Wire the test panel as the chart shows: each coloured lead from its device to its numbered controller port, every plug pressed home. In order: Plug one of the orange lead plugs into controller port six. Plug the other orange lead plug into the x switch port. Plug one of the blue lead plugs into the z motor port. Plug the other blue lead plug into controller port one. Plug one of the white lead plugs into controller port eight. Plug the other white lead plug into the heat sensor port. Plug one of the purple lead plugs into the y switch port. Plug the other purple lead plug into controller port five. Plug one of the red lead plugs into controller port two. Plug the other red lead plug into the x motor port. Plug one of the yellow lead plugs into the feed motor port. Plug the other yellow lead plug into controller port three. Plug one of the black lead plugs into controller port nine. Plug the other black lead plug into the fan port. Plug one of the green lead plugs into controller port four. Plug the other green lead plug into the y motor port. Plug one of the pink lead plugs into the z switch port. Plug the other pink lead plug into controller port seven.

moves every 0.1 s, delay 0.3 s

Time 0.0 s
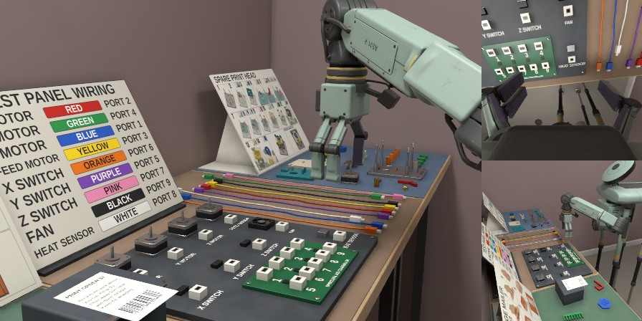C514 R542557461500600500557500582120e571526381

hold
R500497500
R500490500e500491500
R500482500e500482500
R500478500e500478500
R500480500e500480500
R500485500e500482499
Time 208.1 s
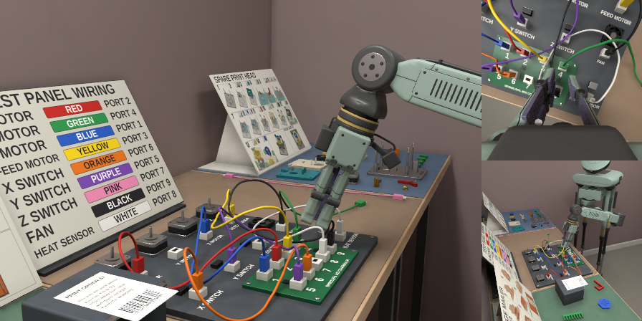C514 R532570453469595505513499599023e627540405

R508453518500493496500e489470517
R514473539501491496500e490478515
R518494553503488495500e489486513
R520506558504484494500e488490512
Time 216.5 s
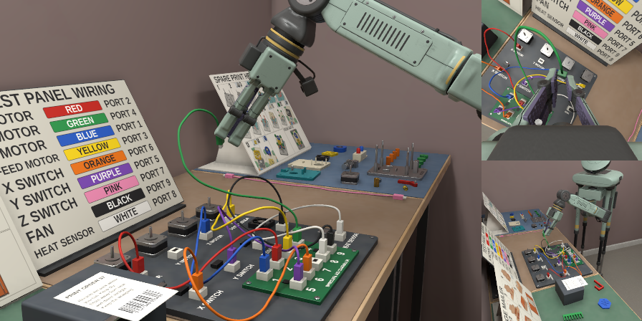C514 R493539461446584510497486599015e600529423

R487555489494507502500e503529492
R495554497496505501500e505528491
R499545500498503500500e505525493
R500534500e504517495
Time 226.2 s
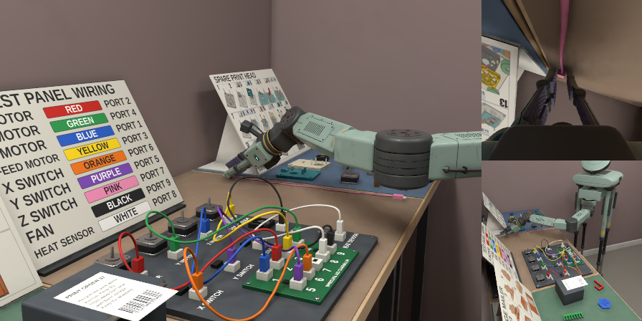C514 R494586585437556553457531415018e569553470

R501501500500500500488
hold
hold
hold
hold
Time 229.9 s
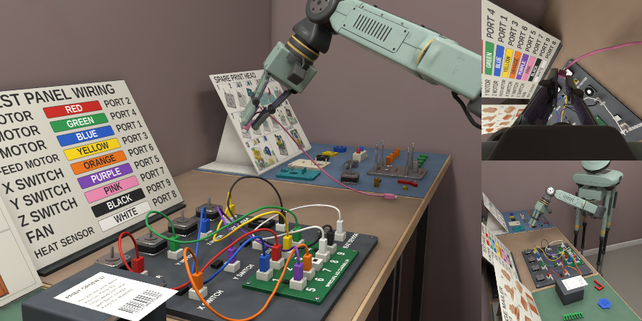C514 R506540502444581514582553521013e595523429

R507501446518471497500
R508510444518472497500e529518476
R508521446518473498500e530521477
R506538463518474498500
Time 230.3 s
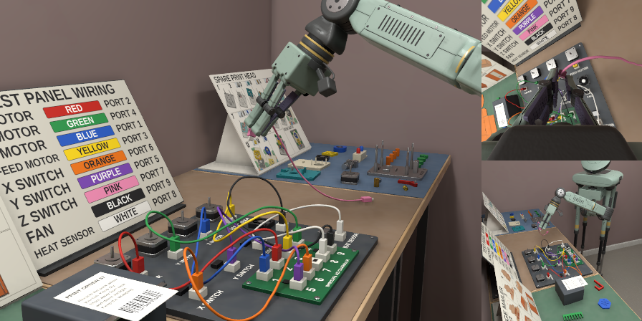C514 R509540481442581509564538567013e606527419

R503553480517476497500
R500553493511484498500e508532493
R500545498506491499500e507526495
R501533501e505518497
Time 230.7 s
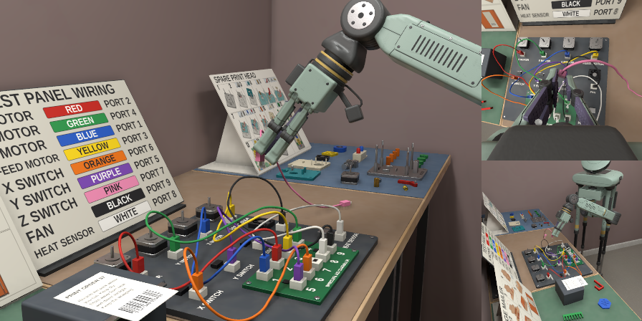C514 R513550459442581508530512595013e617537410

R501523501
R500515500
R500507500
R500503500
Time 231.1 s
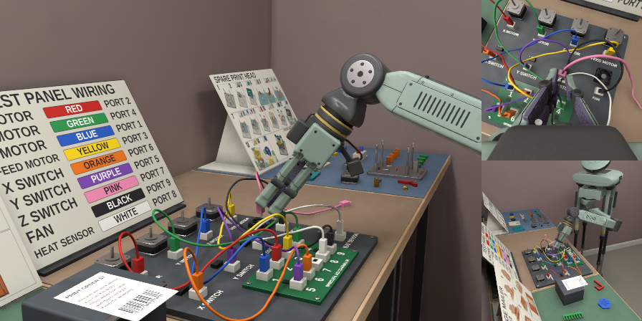C514 R513569458442581508514501599013e621549407

R500501500500499500500
hold
hold
hold
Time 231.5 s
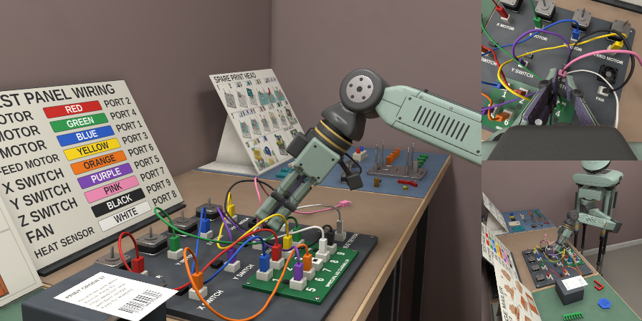C514 R513574458442581508515501599013e621552407

hold
hold
R501503503501500500500
R502506505501499500500
R503507506501498500500
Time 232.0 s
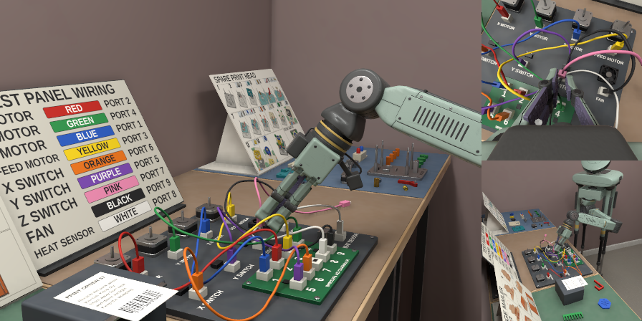C514 R513574458442581507514501599013e621552407

R502507505
R501508503
R500508501
R497505498
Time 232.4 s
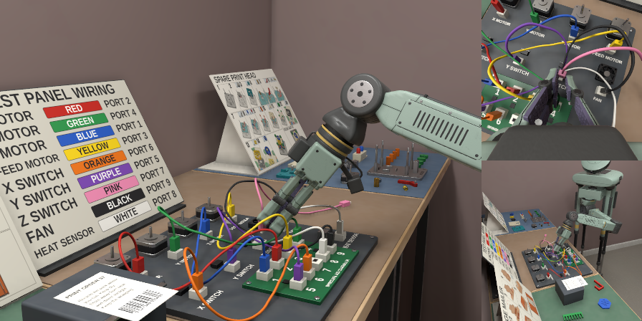C514 R514576460442581507512500599013e621553407

R495502494
R494501493
R494501493
R494501493
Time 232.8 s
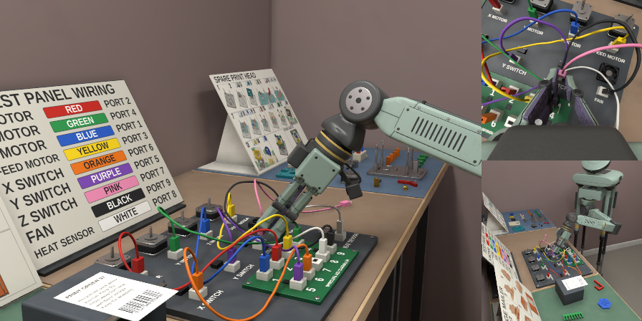C514 R513578459442581507512500599013e621555407

R493500493e499497500
R493500493
R495500494
R500500499
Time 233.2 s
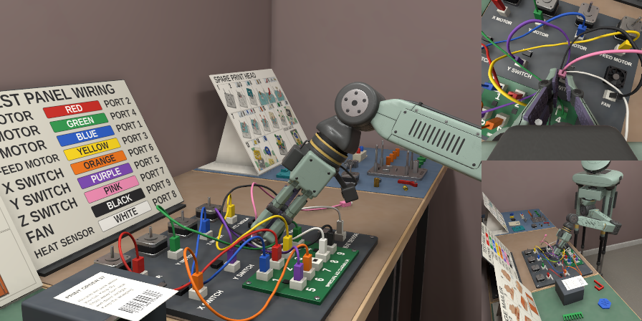C514 R511578456442581508512499599013e620555407

R505500504
R506500506
R506500506
R506500506
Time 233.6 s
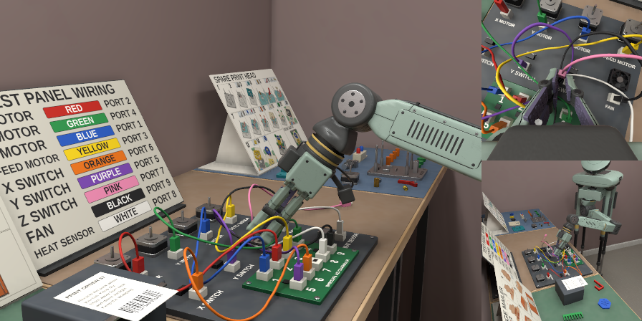C514 R509578455442581508512499599013e620555407

R505500504
R502500502
R501500501
hold
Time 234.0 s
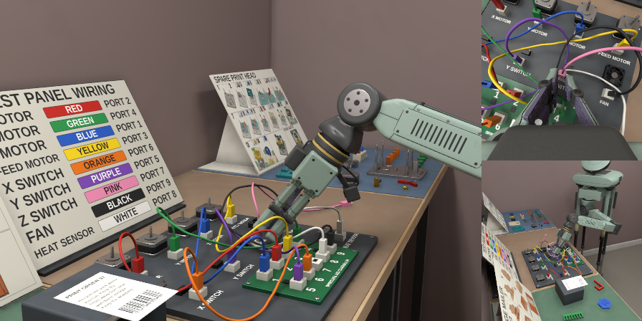C514 R512579458442581507512500599013e621555407

hold
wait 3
R500502500
R500505500
R500507500
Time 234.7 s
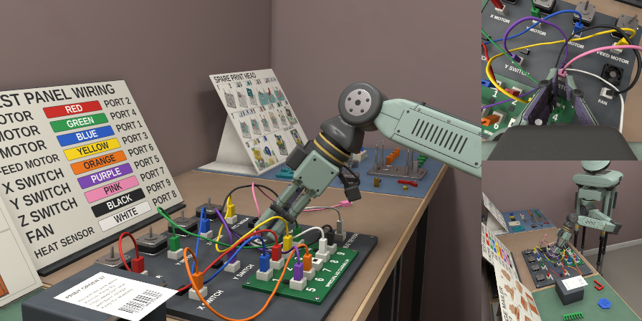C514 R512578458442581507512500599013e621555407

R499510500
R499512501
R498513501
R498513501
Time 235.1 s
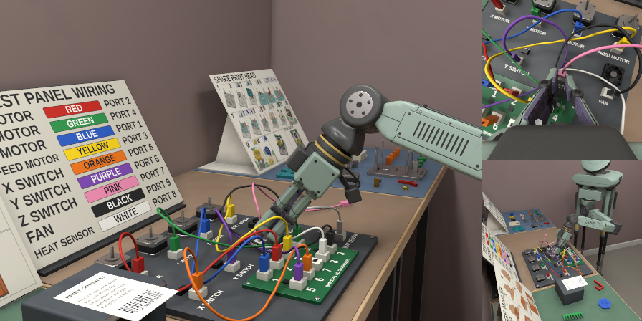C514 R512579458441580507512500599012e622556407

R498513501
R498514501
R498513501e498499501
R499510501
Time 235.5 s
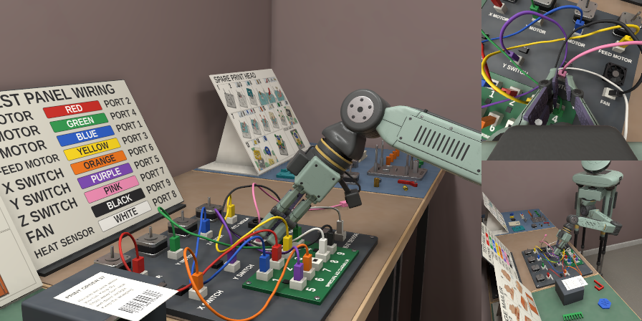C514 R512581458440580507512500599012e622557407

R499506501
R499503500
R500502500
R500501500
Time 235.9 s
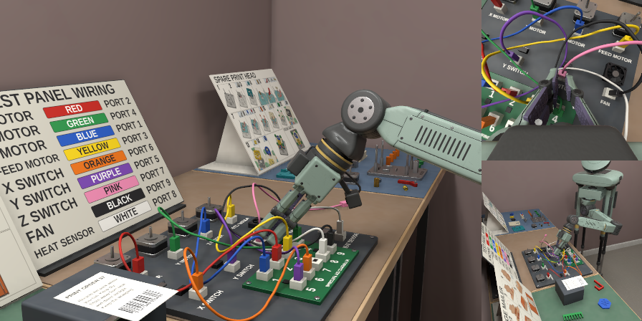C514 R512581458440580507512500599012e622557407

hold
hold
R500501500500500499510
R500501500500500499508
R500501500500500500500
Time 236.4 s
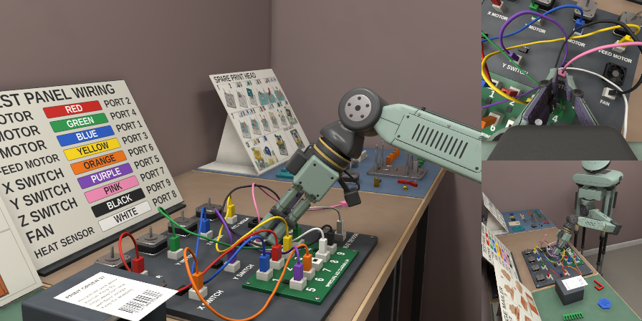C514 R512580458442581507512500599012e622556407

hold
R501498500500500497500
R504493499499500492500
R508486499498500487500
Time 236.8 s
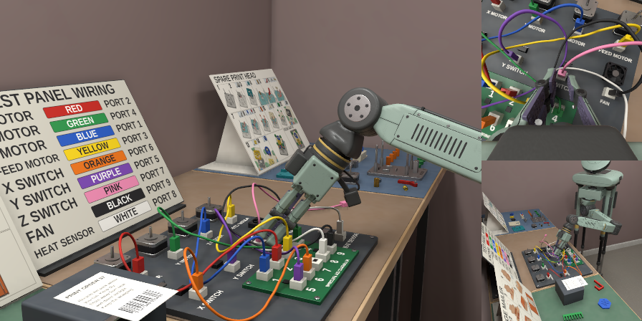C514 R512581458442581508512499599021e622556407

R512478499498500481500
R515469498497500477497e473457517
R517461498496500475500e471451523
R514451499497499479500e478450524
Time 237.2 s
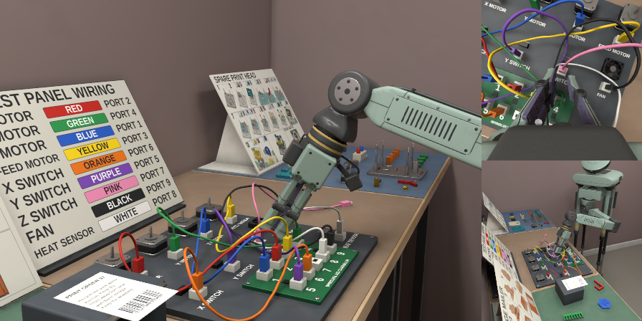C514 R515576457455589506512499599021e618550408

R509441500499498488500e489447522
R509444508500496495500e497455518
R514455524501494497500e496469516
R520474539501492496500e495481513
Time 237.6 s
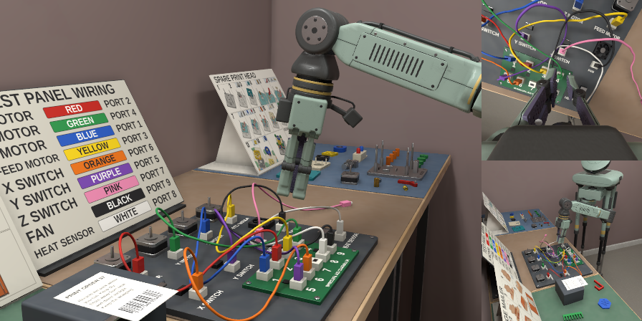C514 R521557457485599502511500599018e607531417

R526494549502490494500e494490510
R529508553504486492500e493496508
R529512554506482490500e491497509
R529512555507479488500e489497511
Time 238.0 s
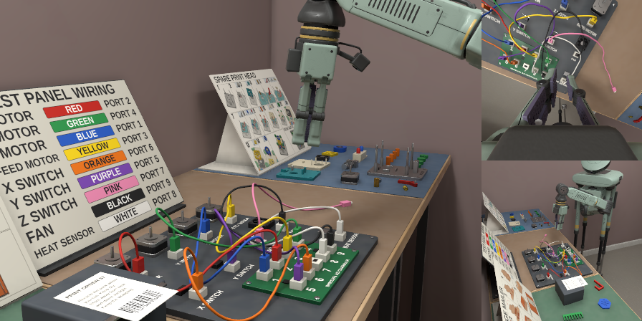C514 R529541469491600502501498600018e606516424

R529512556507476486500e484503512
R528512554506474484500e482508512
R526513550506473482500e485505512
R525512548505472481500e488502512
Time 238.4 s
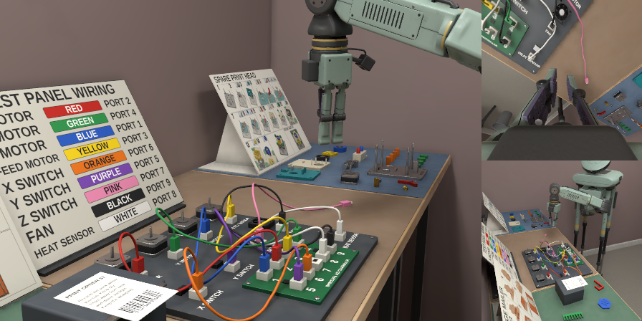C514 R541546493504599510472492596018e602514428

R522510544503473481500e488504511
R519509538502476482500e487510509
R515508530502479484500e485520506
R511506522501484487500e487520504
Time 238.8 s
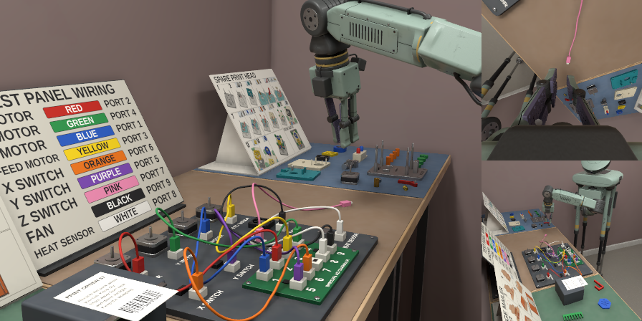C514 R553550515524595522435499576018e596515434

R508505516500489490500e492512503
R505503510500493494500
R503501506500496497500
R502501503
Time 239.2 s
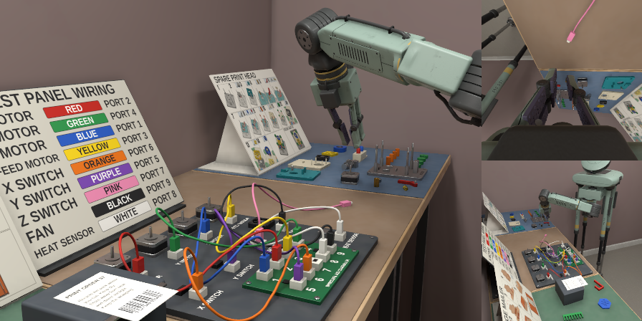C514 R559553527537588531418515554018e590521437

R501501501501500499500
hold
R499500500500500500500
hold
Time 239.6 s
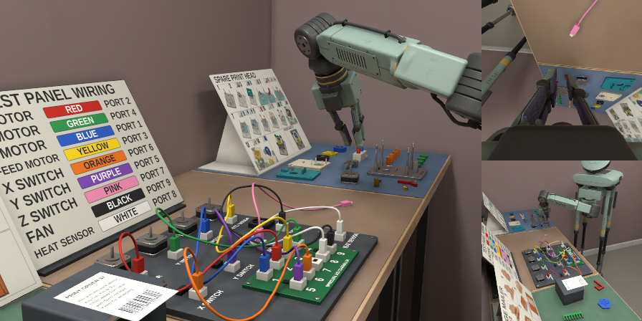C514 R561554529539586533416519550018e589522438

R500500500
hold
R498504499501502498500
R494511498502506495500
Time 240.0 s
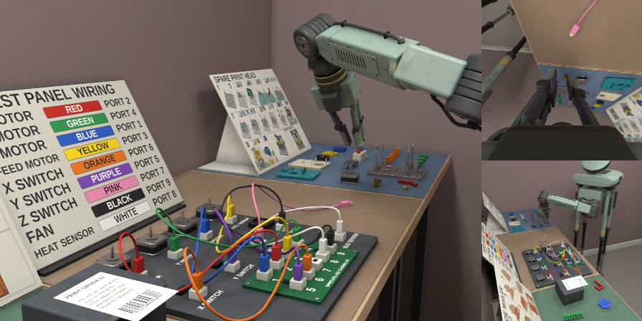C514 R560554529539586533416519550018e588522438

R489522496503510492500
R485531494504515488500
R483534493506517486500
R483535493507516486500
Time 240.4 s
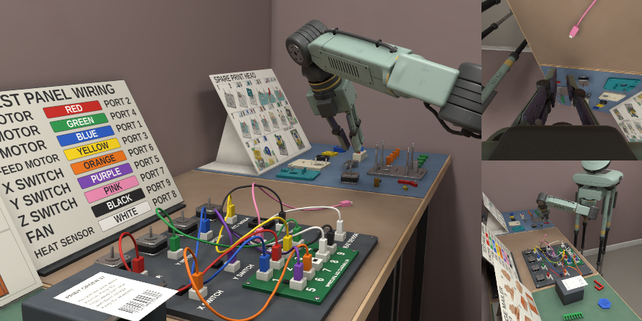C514 R559557529545583532420522556018e587525439

R486530494507513488500e485528523
R490523496505509491500
R493514497503506495500
R496508498502504497500e497501508
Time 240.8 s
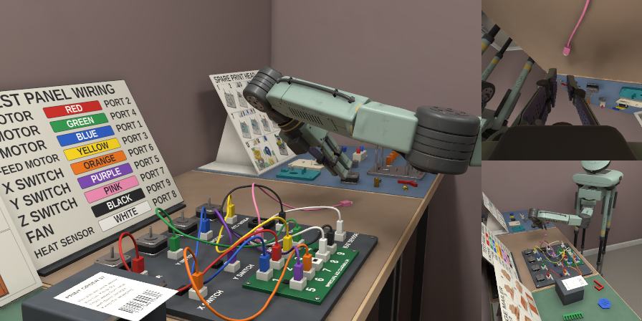C514 R551572526568568526441530575018e577541448

R498504499
R499501500
hold
hold
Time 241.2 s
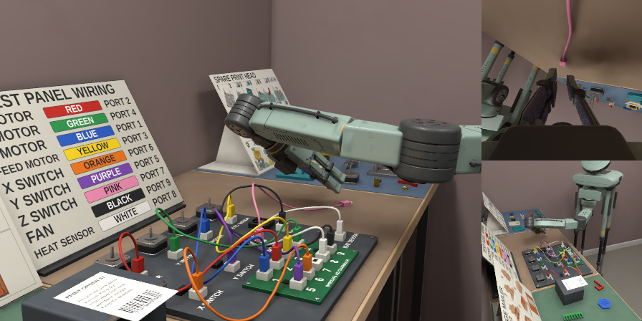C514 R549578524576561523450531581018e574546455

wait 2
R503503500
R506506501500501500500
R509511501
R510515501
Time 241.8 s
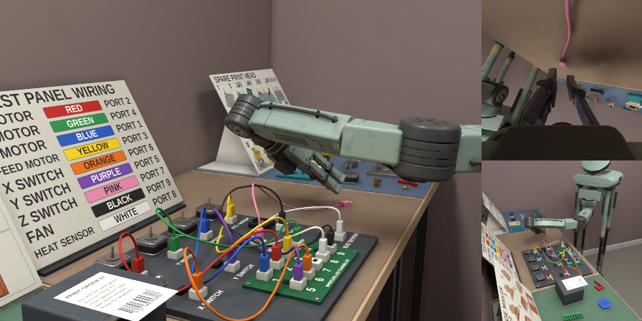C514 R549578524575561523450531581018e574546455

R507514501
R504511501
R503506502
R503504502
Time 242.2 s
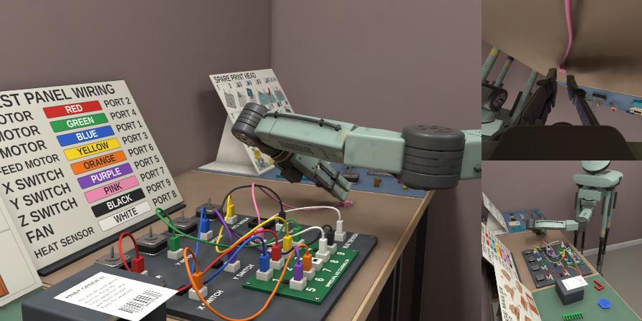C514 R553583525576561523451531581018e575548453

hold
R500501500
R499501500501500500489
hold
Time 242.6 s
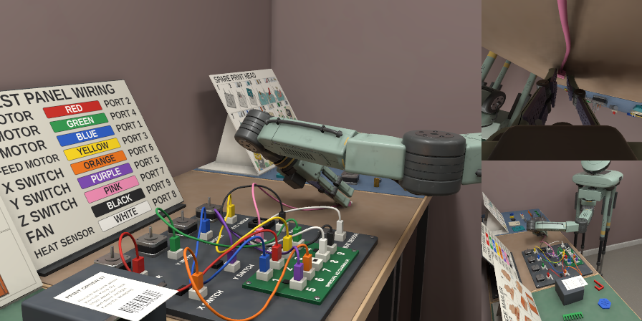C514 R554586526576561523451531581018e575550452

R500501500500500500500
hold
hold
hold
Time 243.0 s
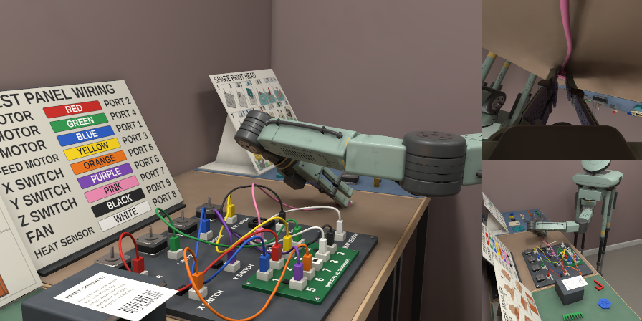C514 R554586525576561523451531581014e575551452

hold
hold
hold
R499501501
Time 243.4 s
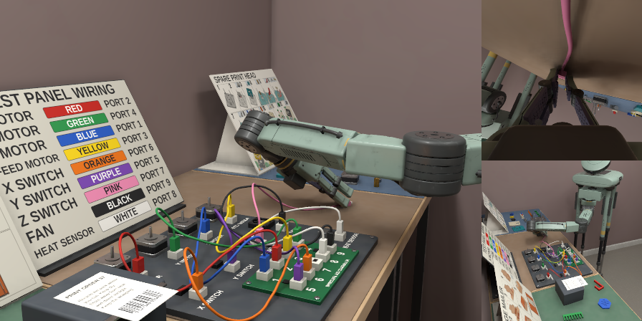C514 R554586525576561523451531581013e575551452

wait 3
R500496500499500506500
R501490501497500512500e504478492
R502482500494500518500
R502476499493500523500
R502468493493500528500
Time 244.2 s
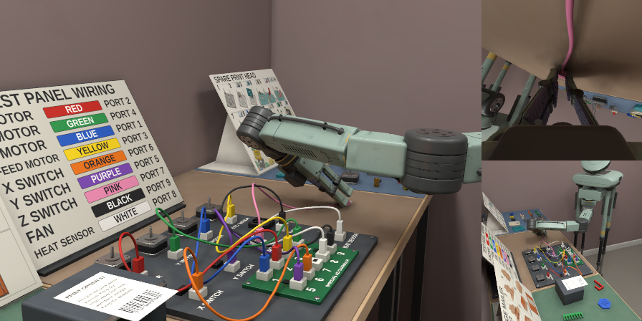C514 R554585526572566522449529581013e575549451

R500460486493500532500e527447477
R498455477494502534500
R496455470495504534500
R494455463496507532500
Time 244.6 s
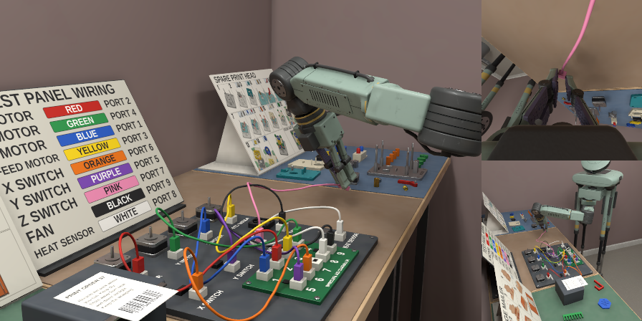C514 R555573524542590514440516579013e581533445

R492454458496510530500
R490459451496513527500e546493465
R487469446496515522500e543508464
R484481440496516520500e542524462
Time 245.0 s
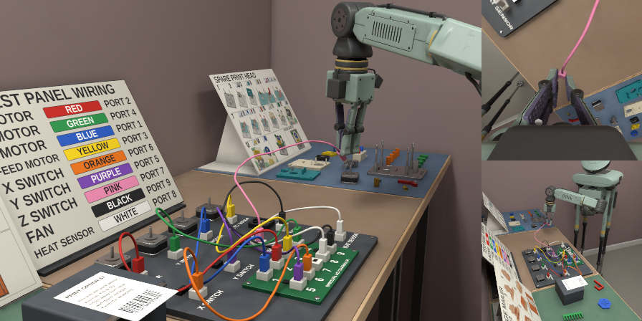C514 R552552509492600506445491583013e598514431

R484492438495516518500e541534464
R483498437494516517500e540541468
R483501437494515516500e537544474
R482502435493514514500e535542479
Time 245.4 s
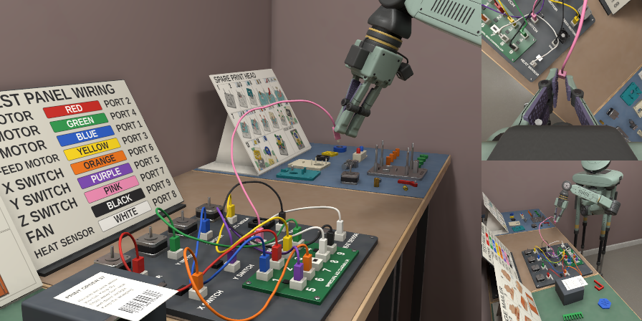C514 R547540485460591506471481594013e617517415

R483503437493513512500e530536486
R482508439493511509500e522533491
R483516443493509506500e517531494
R487535457493508503500
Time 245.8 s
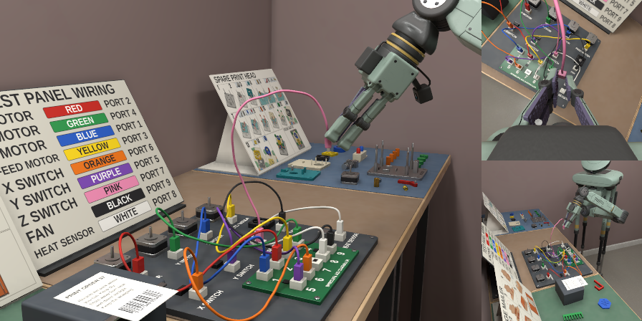C514 R539540457442581510497486599013e634536404

R492551475494506501500e513537498
R496553490496504501500e512534500
R499546499498503501500e512527501
R500536501499501500500e507521502
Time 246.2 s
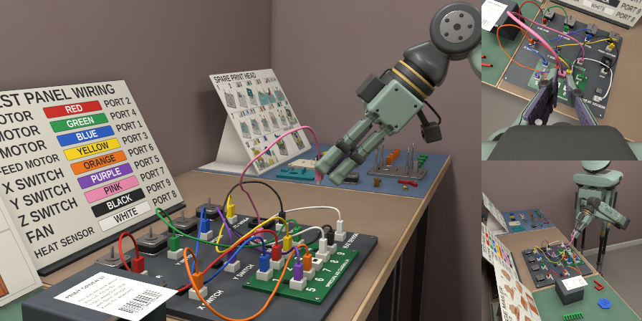C514 R533551435437577511512496599013e642550401

R500524501e504515502
R501515501
R501508500
R500504500
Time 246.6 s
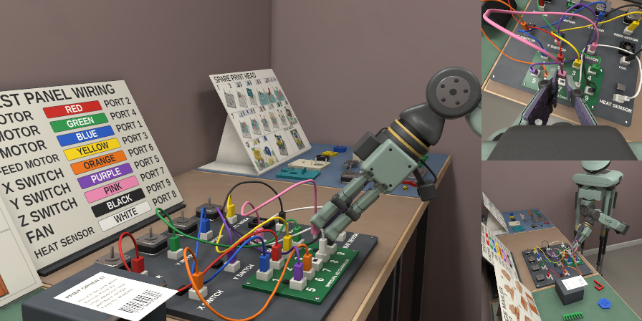C514 R532569433437577510515499599013e647563401

hold
hold
hold
hold
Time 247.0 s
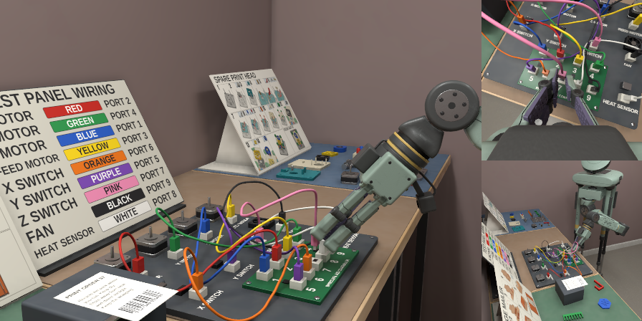C514 R532573434437577510515499599013e648566401

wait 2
R500503500500501500500
R501507500
R501508500499501500500
R500507500
R500506500
R500505500
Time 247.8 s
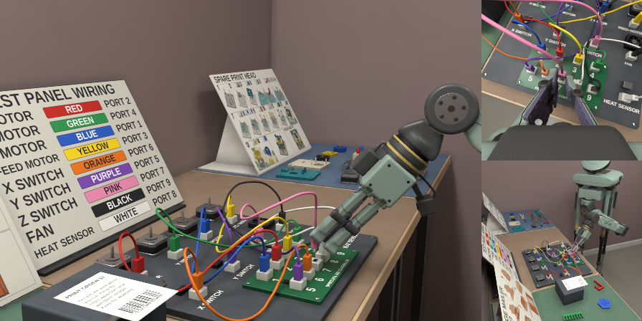C514 R532574434437577511516499599013e648567402

R500505500
R500505500
R500507500
R499509500
